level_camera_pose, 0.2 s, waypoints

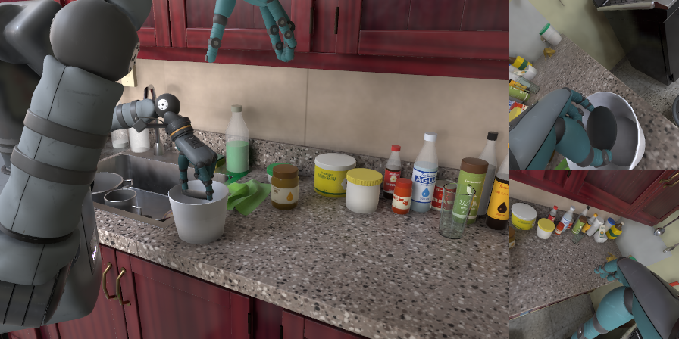R -11 52 645, 0 100 0, 96 0 29, 96, tips 15 -12 123, 21 106 124, 4 106 125, -13 107 122, -28 104 102. L -143 398 888, 0 100 0, -78 0 62, 48, tips 15 -4 125, 15 -90 126, 7 -45 63, -10 -43 56, -22 -42 51. Camera 1448, 0 36 93, 100 0 0
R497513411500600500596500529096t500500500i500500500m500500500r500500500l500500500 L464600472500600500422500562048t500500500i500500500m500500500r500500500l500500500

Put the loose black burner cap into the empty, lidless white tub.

L464608472500600500422501562033t501486500i501513500l501501501
